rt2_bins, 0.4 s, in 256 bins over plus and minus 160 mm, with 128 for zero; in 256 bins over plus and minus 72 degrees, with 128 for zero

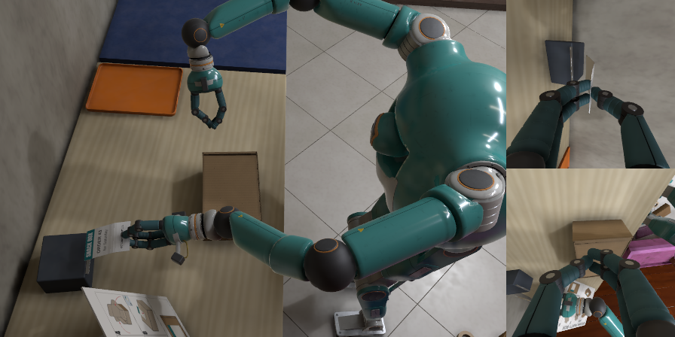R 584 -116 170, -16 45 -88, -98 -13 11, 0, tips 0 -5 145, 12 4 146, -12 4 146. L 759 215 147, 98 5 -20, 20 4 98, 0, tips 0 7 145, 12 -6 146, -12 -6 146. Base. Camera 520 757 1171, -4 -59 -81, -100 0 4

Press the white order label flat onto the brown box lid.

0 128 128 128 128 128 128 254 128 128 128 128 128 128 128 128 128 127 128 129 128 128 128 255 128 128 128 128 128 128 128 128 128 128 128 128
